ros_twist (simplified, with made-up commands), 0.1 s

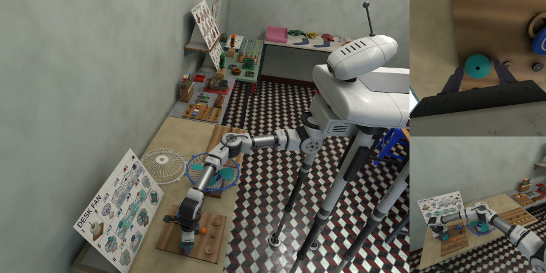R 764 362 24, 1 -1 -100, 6 -100 1, 70. Base. Camera 732 970 1044, -1 -79 -61, -100 -2 5

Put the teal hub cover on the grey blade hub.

twist: {linear: {x: 0.000, y: 0.000, z: 0.000}, angular: {x: 0.00, y: 0.00, z: 0.00}}
gripper: {position: 0.031}
cmd_vel: {linear: {x: 0.000, y: 0.000}, angular: {z: 0.00}}
